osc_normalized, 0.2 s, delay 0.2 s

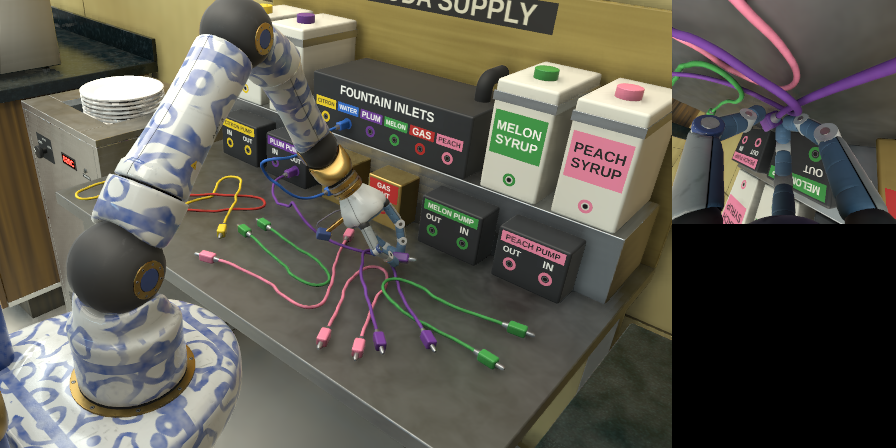R 600 -32 39, 33 -55 -77, 88 47 5, 14, tips 0 -32 146, 6 3 147, -5 2 147. Base. Camera -226 -591 648, 66 57 -49, 67 -74 4

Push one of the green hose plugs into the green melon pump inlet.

[-0.053, -0.012, 0.001, 0.101, 0.011, -0.263, 0.80, 0.000, 0.000, 0.000, 0.000, 0.000, 0.000, 0.000, 0.000, 0.000, 0.000, 0.000, 0.000]
